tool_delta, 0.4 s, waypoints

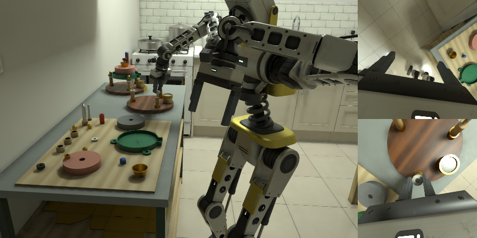R -107 450 1550, -20 96 17, 65 0 76, 26. L 79 264 706, -24 95 -19, -61 0 79, 110. Base. Camera 575, 1 37 93, 100 -2 0

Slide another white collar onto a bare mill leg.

R499500505500500500474 L500500500 B500500500
